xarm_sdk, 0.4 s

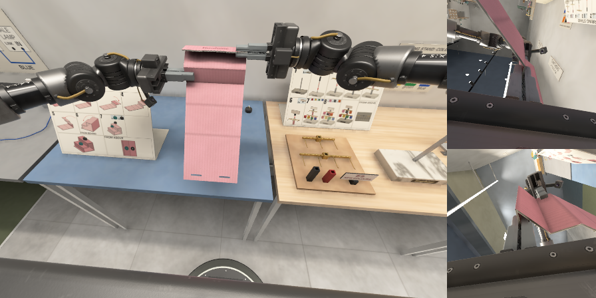R 581 -1 1240, 0 100 0, -9 0 -100, 2. L 563 129 1184, 0 -100 0, 100 0 7, 2. Base. Camera 127 6 1401, 64 5 -76, 8 -100 0
right.set_servo_cartesian([581.2, -1.3, 1240.3, -89.7, 5.3, 0.1])
right.set_gripper_position(18)
left.set_servo_cartesian([562.9, 129.4, 1183.6, 90.5, 85.7, 0.6])
left.set_gripper_position(18)
base.move(0.0, 0.0, 0.0)

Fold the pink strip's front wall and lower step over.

right.set_servo_cartesian([575.8, -1.3, 1261.3, -89.7, 33.8, 0.2])
right.set_gripper_position(2)
left.set_servo_cartesian([563.7, 128.6, 1183.6, 89.7, 73.3, -0.2])
left.set_gripper_position(0)
